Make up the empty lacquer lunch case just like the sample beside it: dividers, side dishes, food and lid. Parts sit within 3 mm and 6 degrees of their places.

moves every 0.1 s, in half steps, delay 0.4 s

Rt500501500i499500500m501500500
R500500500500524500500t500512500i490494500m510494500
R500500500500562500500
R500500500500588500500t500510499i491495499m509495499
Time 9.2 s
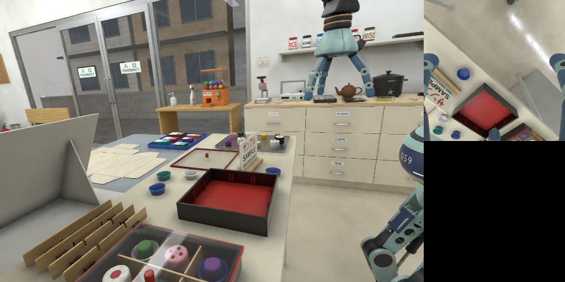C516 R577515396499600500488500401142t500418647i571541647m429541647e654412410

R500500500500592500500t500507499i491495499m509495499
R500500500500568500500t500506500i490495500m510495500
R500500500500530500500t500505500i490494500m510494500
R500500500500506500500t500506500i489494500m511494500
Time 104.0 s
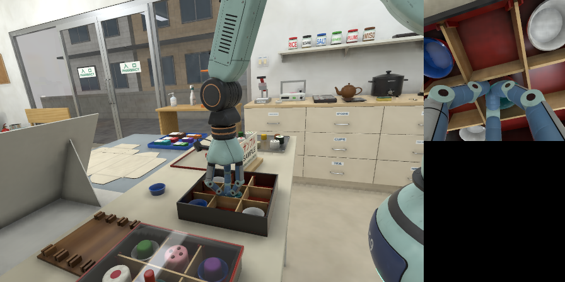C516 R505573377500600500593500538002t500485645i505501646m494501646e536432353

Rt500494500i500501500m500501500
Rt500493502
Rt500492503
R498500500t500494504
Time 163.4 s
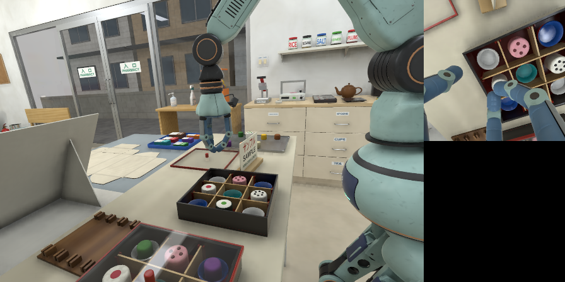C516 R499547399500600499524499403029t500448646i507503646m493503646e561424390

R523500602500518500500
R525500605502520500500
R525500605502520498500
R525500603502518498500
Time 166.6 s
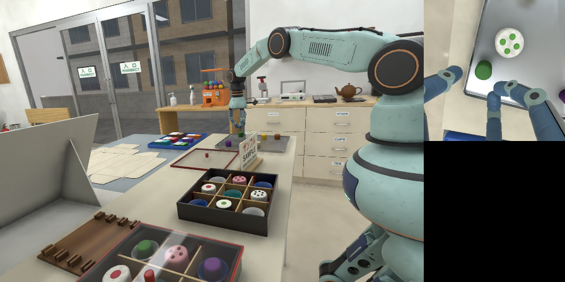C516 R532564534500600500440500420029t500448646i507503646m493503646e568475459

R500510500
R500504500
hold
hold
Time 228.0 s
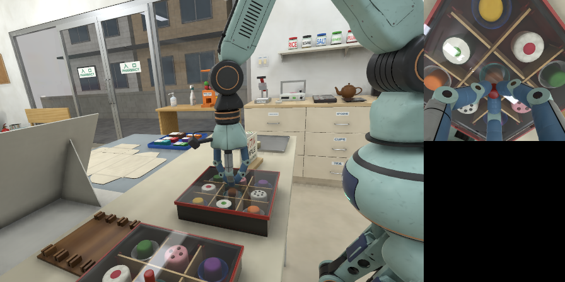C516 R508565378501600499516500599007t500488646i509506646m490506646e553428382

Rm527482477
hold
R500500500
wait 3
R500500500
hold
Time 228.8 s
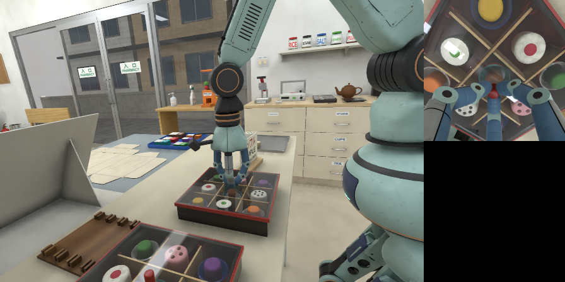C516 R508565378501600499516501599008t500487646i510506646m490506646e553429382

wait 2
Rt500522487i474484480m526483479
R500502500t500511495i487492492m513491492
Rt500499500i500500501m500500501
R500504500t500498500i502501500m498501500
Rt500496500i503502500m497502500
Rt500489499i511506499m489506499
Rt500480500i521512500m479512500
Rt500476500i523513500m477513499
Rt500480500i520512500m481511499
Rt500487499i514508499m491506499
Rt500499500i504503501m501500501
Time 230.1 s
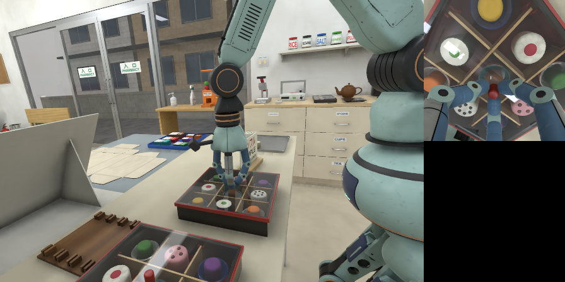C516 R507566378501600499516500599016t500482646i513508646m486508646e553429382

Rt500509501i499499502m502499502
Rt500510501i494496502m503498501
Rt500504501i497498502m504498501
Rt500503500i497498501m504498500
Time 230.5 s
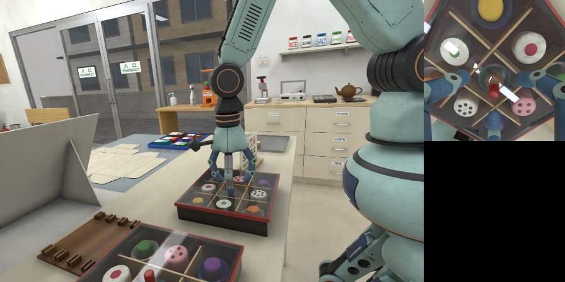C516 R508566378501600499516500599068t500456646i535520645m464521645e552429382

R502504498i496498500m504498500
hold
hold
Rt500503500i497498500m504498499
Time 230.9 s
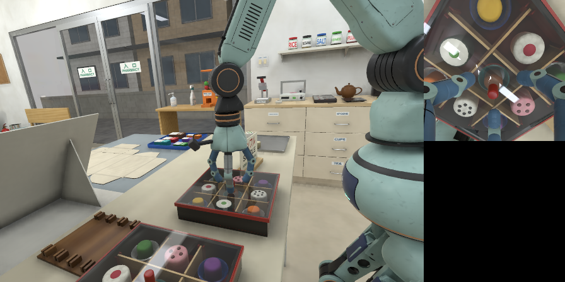C516 R507565378500600500517500599060t500465646i534520646m467519647e553429382

Rt500511497i486492496m515491495
Rt500518493i477487491m523487490
R500486500t500496501i500500501m496502501
R500458500
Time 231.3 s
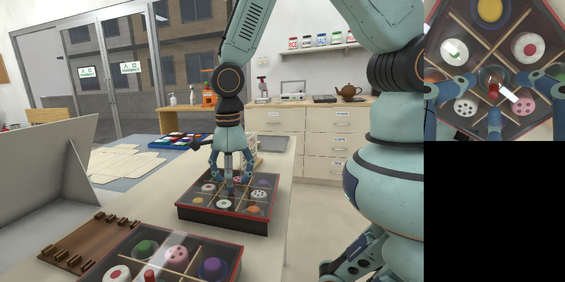C516 R507565378500600500517500599055t500466646i533519646m470517647e553429382

R500430500
R500408500
R500408500
R500428500
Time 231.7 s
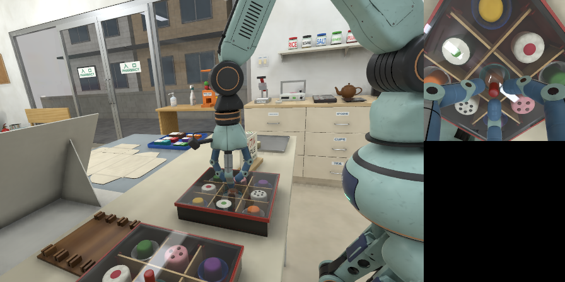C516 R507563378501600499516500599032t500474645i521512644m481511643e553428382

R500454500
R500484500
hold
hold
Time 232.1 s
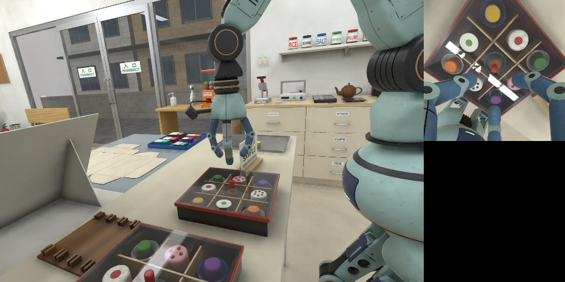C516 R508545378500600499516501599050t500467647i529517646m471516646e566420383

hold
hold
hold
hold
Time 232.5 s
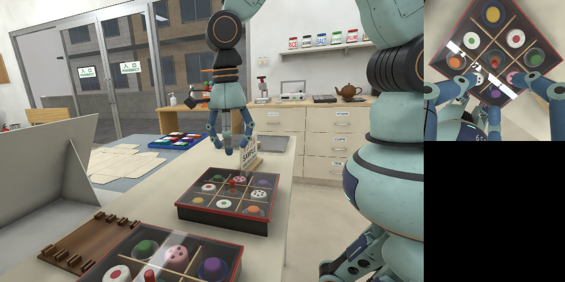C516 R508541378501600499516500599051t500467647i529517646m471517646e570418383

hold
hold
hold
hold
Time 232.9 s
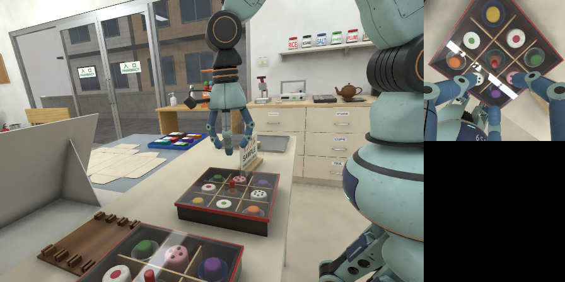C516 R508541378501600499516500599051t500467647i529517646m471517646e570418383

hold
hold
hold
hold
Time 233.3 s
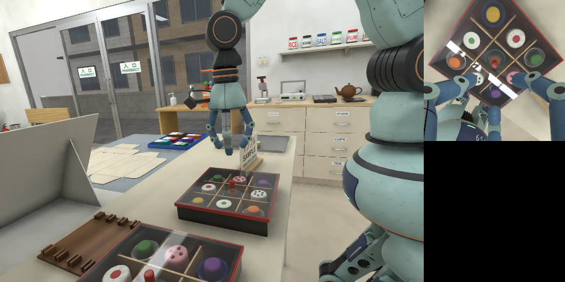C516 R508541378501600499517500599051t500467647i529517646m471517646e570418383

done
